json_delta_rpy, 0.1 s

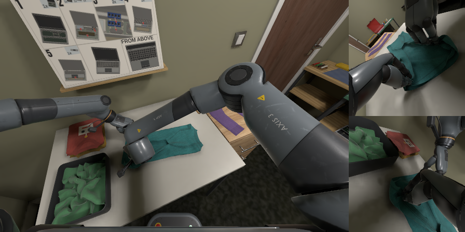R 385 187 45, -3 -2 -100, 73 68 -4, 0, tips 15 40 124, 24 52 125, 6 46 124, -13 48 121. L 519 246 40, 0 0 -100, -2 100 0, 0, tips 16 -40 124, 24 -54 126, 6 -52 125, -13 -48 121. Base. Head 0 49. Camera 129 0 641, 66 0 -75, 0 -100 0

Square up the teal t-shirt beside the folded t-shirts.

{"right": {"position": {"x": -0.9, "y": 0.0, "z": 3.7}, "rotation": {"roll": 0.0, "pitch": -0.2, "yaw": 1.0}}, "left": {"position": {"x": -0.4, "y": 0.6, "z": 3.7}, "rotation": {"roll": -0.2, "pitch": 0.0, "yaw": 0.2}}}
